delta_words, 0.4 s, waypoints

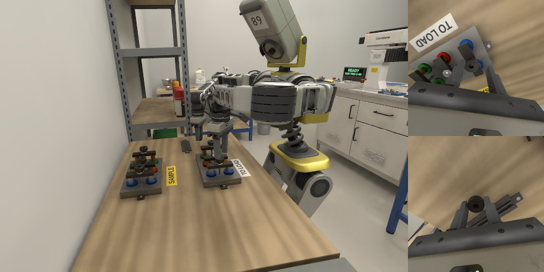R -41 390 1086, 0 100 0, -34 0 -94, 33. L 49 318 716, 0 100 0, -51 0 -86, 45. Base. Camera 440, -1 33 94, 100 4 0

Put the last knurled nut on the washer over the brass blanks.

R right 20 up 61 near 76 ccw 21 close 10 L right 37 up 14 near 97 ccw 21 open 35 B500500500
